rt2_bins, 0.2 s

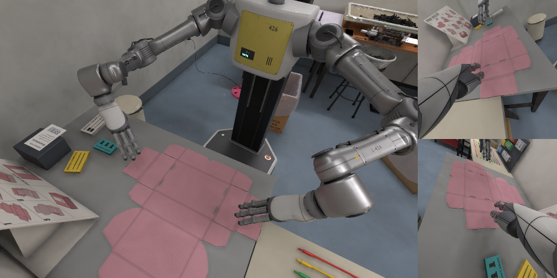R 691 -244 876, -14 -7 -99, 44 89 -12, 39, tips 31 105 101, 29 155 105, 5 165 110, -19 156 105. L 661 347 875, -13 6 -99, -46 88 11, 39, tips 31 -105 101, 29 -155 105, 5 -166 110, -19 -156 105. Base. Camera 1006 287 1484, -59 -33 -74, -54 84 6

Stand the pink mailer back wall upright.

0 152 136 112 121 130 136 159 128 128 128 128 128 128 128 128 128 128 128 128 145 140 111 134 130 122 158 128 128 128 128 128 128 128 128 128 128 128 128 128 128 128
